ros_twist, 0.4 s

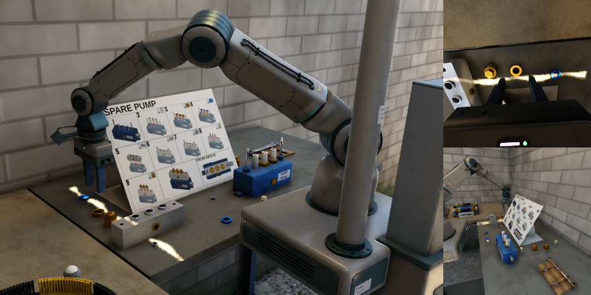R 521 409 89, 0 -1 -100, 99 13 0, 45. Base. Camera -537 845 587, 74 -59 -33, -61 -79 4

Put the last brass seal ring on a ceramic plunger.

twist: {linear: {x: 0.000, y: -0.001, z: -0.090}, angular: {x: 0.00, y: 0.00, z: 0.00}}
gripper: {position: 0.045}
cmd_vel: {linear: {x: 0.000, y: 0.000}, angular: {z: 0.000}}
